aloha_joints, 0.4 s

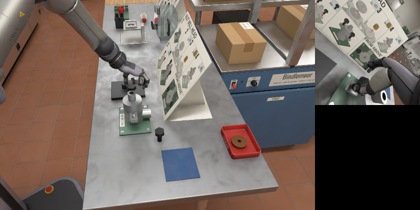R joints 137 -5 13 106 97 33 -55, 528 -115 925, 0 0 -100, 78 -62 0, 49, tips 15 7 105, 20 68 105, 5 68 105, -8 34 55. Torso joints 781. Base. Camera 170 -750 1491, 43 60 -68, 81 -59 -1
[2.386, -0.090, 0.236, 1.850, 1.685, 0.584, -0.965, 0.61, 0.015, 0.007, 0.105, 0.020, 0.068, 0.105, 0.005, 0.068, 0.105, -0.008, 0.034, 0.055, 0.781, 0.000, 0.000, 0.000]

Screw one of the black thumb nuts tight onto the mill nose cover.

[2.351, -0.043, 0.209, 1.787, 1.688, 0.581, -1.037, 0.45, 0.014, 0.020, 0.104, 0.020, 0.068, 0.105, 0.005, 0.069, 0.105, -0.008, 0.034, 0.055, 0.781, 0.000, 0.000, 0.000]
